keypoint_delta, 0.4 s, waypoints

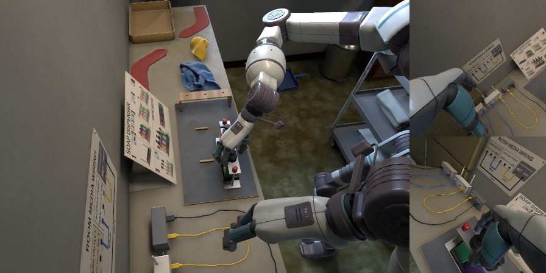R 103 897 573, 0 100 0, -85 0 -53, 58, tips 22 19 154, 34 97 155, 9 97 155. L 122 541 164, 0 100 0, 100 0 -2, 119, tips 21 13 152, 30 -130 154, 6 -130 154. Base. Camera 1054, 0 81 59, 100 0 0

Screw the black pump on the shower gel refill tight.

R500499500488501492510501506t500505500i500492500m500491500 L500500500 B500500500
